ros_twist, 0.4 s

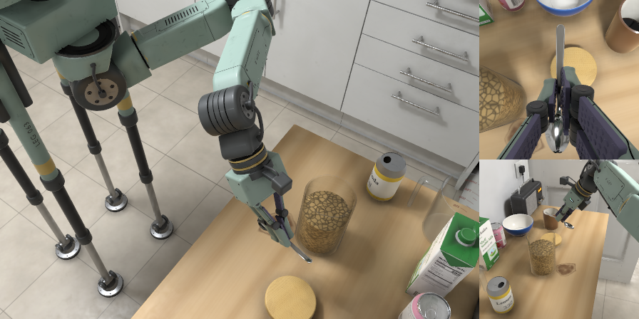R 732 -59 173, 55 -11 -83, -27 -96 -6, 5. Camera 876 -412 842, -35 52 -78, 82 57 1

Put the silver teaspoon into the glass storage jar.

twist: {linear: {x: 0.067, y: 0.154, z: 0.111}, angular: {x: -0.12, y: -0.41, z: 0.51}}
gripper: {position: 0.000}
